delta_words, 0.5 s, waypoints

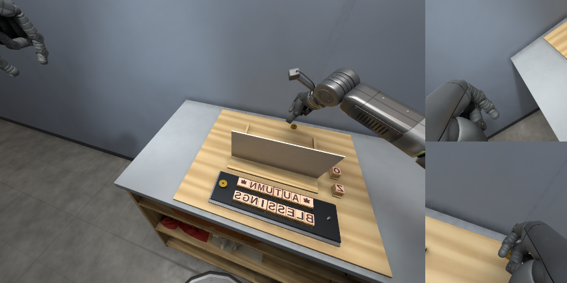R 277 387 518, -29 95 14, 44 1 90, 22, tips 16 21 107, 17 73 107, 6 44 74, -10 40 66, -22 39 59. L -352 123 337, 0 100 0, -29 0 -96, 26, tips 15 -19 124, 15 -75 125, 6 -44 75, -10 -40 66, -22 -39 60. Base. Head 7 42. Camera 1379, 0 71 71, 100 0 0

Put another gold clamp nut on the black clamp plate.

R right 86 down 97 away 78 tipaway 3 cw 4 tipleft 5 open 1t500500500m500500500r500500500l500500500 L right 0t500500500i500500500m500500500r500500500l501500499 B500500500
